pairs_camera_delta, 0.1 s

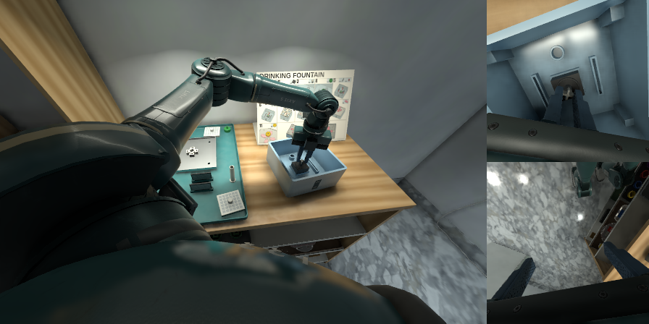R 396 177 52, 0 70 71, -73 -49 48, 110. L 217 -12 594, 0 69 72, 97 19 -18, 17. Base. Head 43 46. Camera 482, 0 -70 -71

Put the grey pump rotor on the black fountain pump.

L: position x=+0 y=+3 z=+4 grip=-17 | base forward=+0 left=+0 turn_left=+0.0
